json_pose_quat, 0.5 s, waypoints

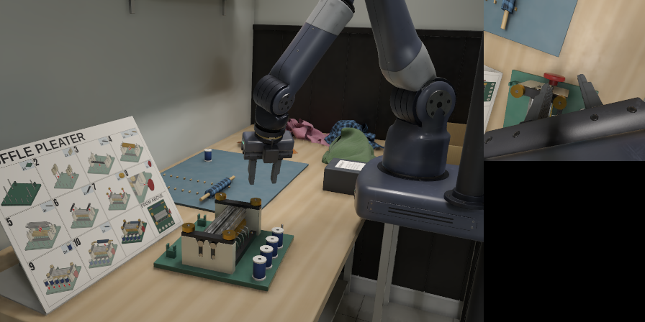R 380 177 143, 19 -27 -94, -81 -58 0, 43. Base. Camera 5 1119 510, 40 -87 -31, -91 -42 2
{"arm": {"position": [0.380, 0.177, 0.143], "rotation": [0.076, 0.877, -0.450, 0.148], "gripper": 0.043}, "base": [0.000, 0.000, 0.000]}

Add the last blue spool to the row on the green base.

{"arm": {"position": [0.505, 0.041, 0.128], "rotation": [0.081, 0.873, -0.457, 0.151]}, "base": [0.000, 0.000, -0.001]}
